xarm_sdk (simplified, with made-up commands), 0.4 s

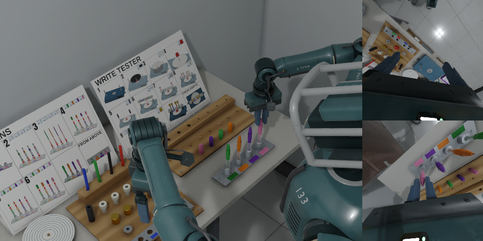R 280 -456 985, 0 -1 -100, 80 60 0, 14. L 452 110 1203, 0 0 -100, 0 100 0, 110. Base. Camera 144 819 2134, 23 -71 -67, -96 -27 -4
right.set_servo_cartesian([280.1, -456.3, 984.9, -180.0, 0.5, 126.7])
right.set_gripper_position(112)
left.set_servo_cartesian([452.4, 109.7, 1203.0, -180.0, 0.0, 180.0])
left.set_gripper_position(850)
base.move(0.0, 0.0, 0.0)

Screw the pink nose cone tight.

right.set_servo_cartesian([280.1, -456.5, 985.0, -179.8, 0.1, 176.9])
left.set_servo_cartesian([452.7, 110.3, 1203.1, -180.0, 0.0, 180.0])
